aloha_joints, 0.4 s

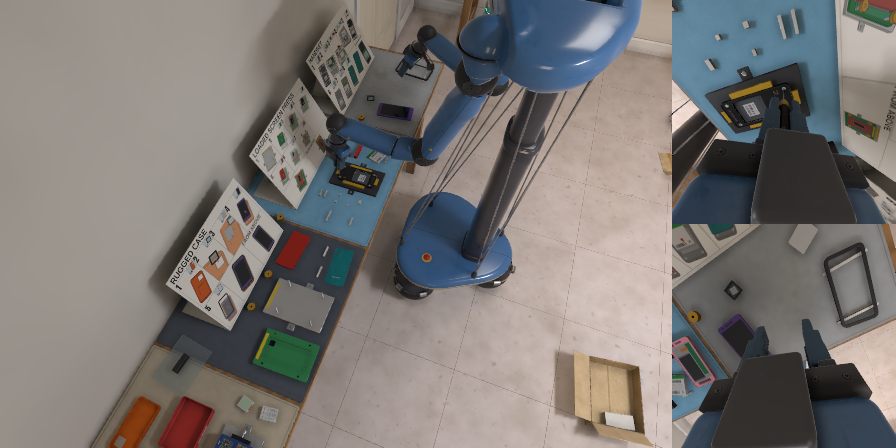R joints 20 -15 122 0 -86 -1, 399 -331 144, 34 -13 -93, -33 -95 1, 50. L joints -1 9 90 0 -100 61, 494 211 96, 0 0 -100, 87 -49 0, 16. Torso joints 791. Base. Camera 33 1256 1518, 22 -47 -85, -93 -37 -4
[-0.012, 0.163, 1.575, -0.002, -1.742, 1.071, 0.17, 0.345, -0.256, 2.124, -0.004, -1.496, -0.015, 0.53, 0.791, 0.000, 0.000, 0.000]

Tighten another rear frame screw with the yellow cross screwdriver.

[-0.009, 0.165, 1.573, 0.002, -1.744, 2.034, 0.00, 0.345, -0.257, 2.124, -0.003, -1.496, -0.016, 0.53, 0.791, 0.000, 0.000, 0.000]
